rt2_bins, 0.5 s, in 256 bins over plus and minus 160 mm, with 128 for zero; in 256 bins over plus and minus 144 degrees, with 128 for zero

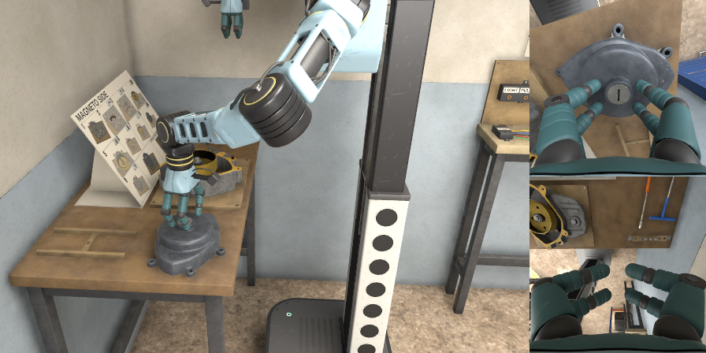R 344 -319 1207, -1 1 -100, 0 -100 -1, 16, tips 19 -16 109, 19 16 109, -19 16 109, -19 -16 109. L 393 269 926, 0 0 -100, 25 97 0, 44, tips 18 30 131, 19 -30 131, -19 -30 131, -19 30 131. Base. Camera 155 1162 1520, 5 -88 -47, -100 -6 0

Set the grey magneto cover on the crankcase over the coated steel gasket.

0 128 128 128 128 128 128 218 128 128 128 128 128 128 128 128 128 128 128 128 128 128 122 128 128 128 187 128 121 128 128 133 128 128 134 128 128 123 128 128 128 128
